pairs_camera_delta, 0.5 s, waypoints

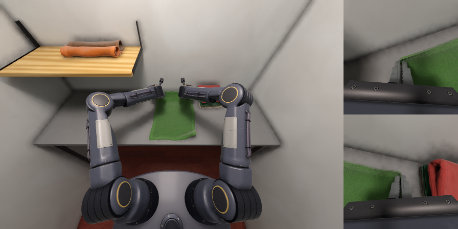R 128 -165 903, 23 -14 96, 91 -31 -26, 3. L -115 -165 904, -13 -15 98, 90 40 18, 4. Base. Head 0 52. Camera 1468, 0 -61 -79

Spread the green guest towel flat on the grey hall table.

R: position x=+0 y=-8 z=+48 rotation rx=-0.2 ry=+0.9 rz=+0.1 grip=-3 | L: position x=+0 y=-9 z=+47 rotation rx=-0.1 ry=-0.3 rz=-0.4 grip=+3 | base forward=+0 left=+0 turn_left=+0.0 | head pan=+0.2 tilt=-0.1
